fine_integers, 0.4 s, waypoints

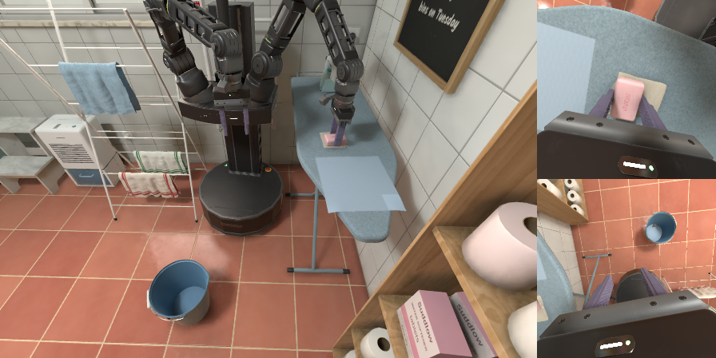R 461 159 1005, 10 3 -99, 26 -97 0, 60. L 308 513 904, 1 0 -100, -98 -22 -1, 53. Camera 1143 380 1467, -71 -11 -70, -16 99 -1
46122,15866,100507,-30921,-4095,-1644,5971,30804,51291,90375,-24493,19577,-65,5257

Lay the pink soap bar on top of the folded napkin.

46116,15854,100510,-30919,-4095,-1642,5971,31034,50582,90555,-24489,19582,-64,4872
